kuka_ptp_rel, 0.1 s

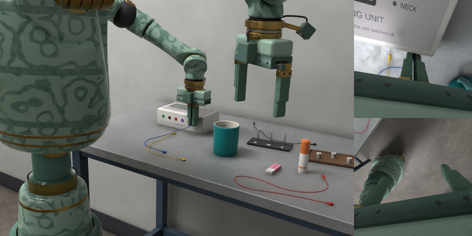R joints 3 117 -18 125 -96 71 -172, 311 -433 1092, 0 0 -100, 0 -100 0, 110. L joints 76 23 -111 64 -112 70 -125, 515 185 847, -1 0 -100, 49 -87 -1, 5. Torso joints 423. Base. Camera -183 -1068 1296, 43 85 -29, 89 -45 2

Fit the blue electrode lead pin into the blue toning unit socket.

R: PTP_REL {A1 -0.20, A2 -0.04, A3 0.22, A4 -0.07, A5 -0.02, A6 0.06, A7 0.02}
L: PTP_REL {A1 -0.11, A2 -0.31, A3 0.11, A4 -1.12, A5 0.46, A6 0.07, A7 -0.96}
L: GRIP(0.3)
